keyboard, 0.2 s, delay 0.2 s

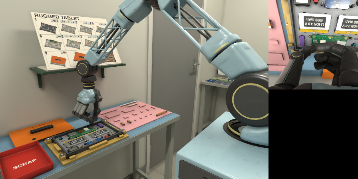R -227 399 887, 0 100 -1, -74 0 -67, 0, tips 0 0 176, 30 14 132, 0 14 132, -30 15 133. Base. Camera 461, 0 25 97, 100 0 0

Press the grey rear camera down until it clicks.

> d1 f8 w1
